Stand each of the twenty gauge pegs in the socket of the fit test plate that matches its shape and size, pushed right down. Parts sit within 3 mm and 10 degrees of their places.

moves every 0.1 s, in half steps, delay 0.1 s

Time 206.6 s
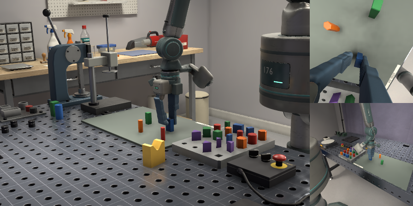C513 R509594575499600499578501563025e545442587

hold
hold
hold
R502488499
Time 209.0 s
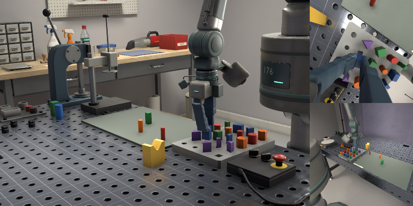C513 R535588529501600502560498580014e565438555

hold
hold
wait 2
R500498504
hold
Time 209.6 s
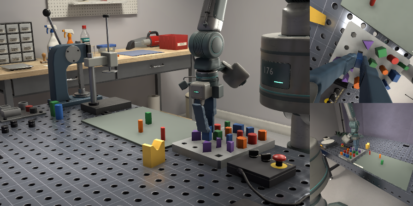C513 R535588529501600502560498580014e565438555

R500498504
hold
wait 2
R500502504
R500508504
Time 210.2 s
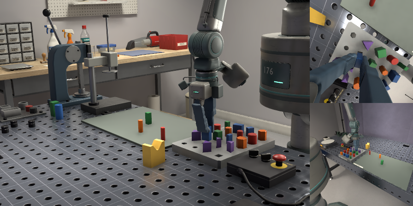C513 R535588529501600502560498580014e565438555

R502512504499500503500
R501514502
R501514502
R501516502500500500500
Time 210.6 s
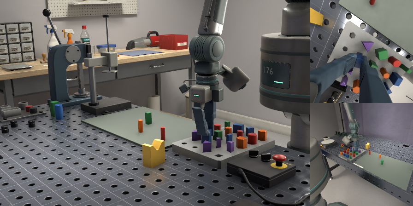C513 R535591530500600501560499580014e564440555

R501520502
R499522503
hold
R502500504
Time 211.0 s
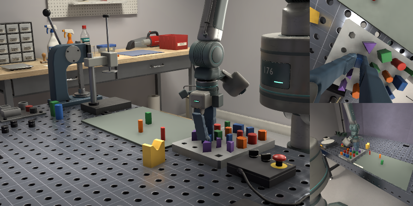C513 R535595529501600501560498580014e563443554

hold
hold
R502500504502500499510
R502500504500500500506
